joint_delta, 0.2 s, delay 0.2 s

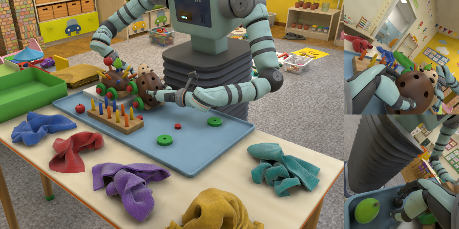R joints 37 49 -36 110 121 -101 -39, 373 -156 20, 0 0 -100, -50 87 0, 38, tips 13 14 104, 20 64 105, 5 65 105. L joints 23 38 -22 95 135 -58 22, 454 95 92, -39 -91 -10, -92 39 6, 35, tips 13 -5 104, 13 -68 105, 5 -38 52. Torso joints 192. Base. Camera 1280 909 609, -66 -58 -47, -66 75 -1

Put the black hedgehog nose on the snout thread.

R500500500500500500500481t500511499i500490500m500491500 L499499501500502499499485t504470495i503524496m500500501 B500500500
